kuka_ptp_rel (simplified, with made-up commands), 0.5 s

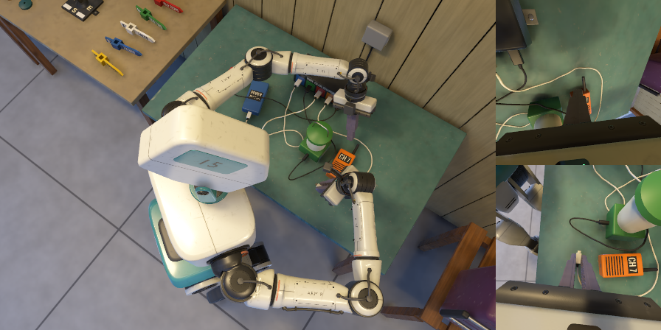R joints 83 31 -86 99 -80 79 -51, 417 -38 831, -16 31 -94, 89 45 0, 13. L joints 84 23 -81 57 -74 83 66, 583 89 855, -8 -43 -90, 58 -76 31, 0. Torso joints 276. Base. Camera 80 -297 2095, 10 32 -94, 93 -37 -3

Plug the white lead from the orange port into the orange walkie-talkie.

R: PTP_REL {A1 0.08, A2 3.99, A3 -0.85, A4 7.37, A5 -6.57, A6 -5.53, A7 24.27}
R: GRIP(0.4)
